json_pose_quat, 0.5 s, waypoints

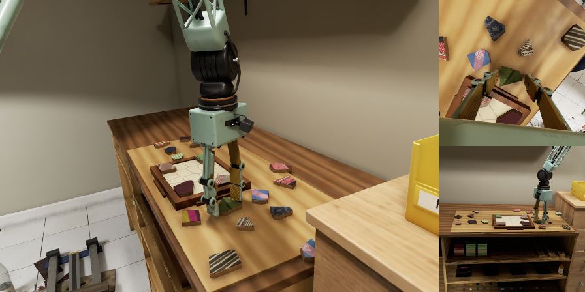R 509 456 842, 0 0 -100, -92 -40 0, 79. Base. Camera 229 -177 1230, 38 86 -33, 90 -42 -7
{"arm": {"position": [0.509, 0.456, 0.842], "rotation": [0.002, 0.836, -0.549, 0.000], "gripper": 0.079}, "base": [0.000, 0.000, 0.000]}

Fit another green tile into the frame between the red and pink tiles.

{"arm": {"position": [0.509, 0.456, 0.841], "rotation": [-0.001, 0.836, -0.549, 0.001], "gripper": 0.030}}
